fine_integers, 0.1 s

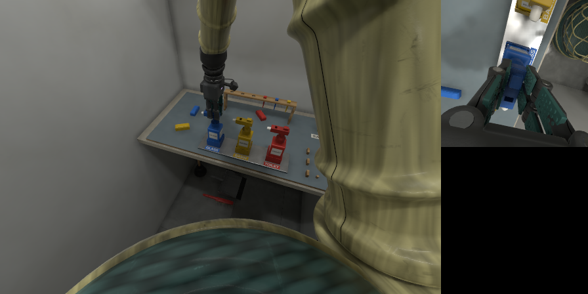R 680 -121 200, 1 0 -100, -84 54 -1, 21. Camera 123 -17 644, 63 -15 -76, -22 -97 0
67962,-12062,19972,-14985,27519,-52,2114

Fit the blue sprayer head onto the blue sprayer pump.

67925,-12070,18608,-15018,27556,-30,44
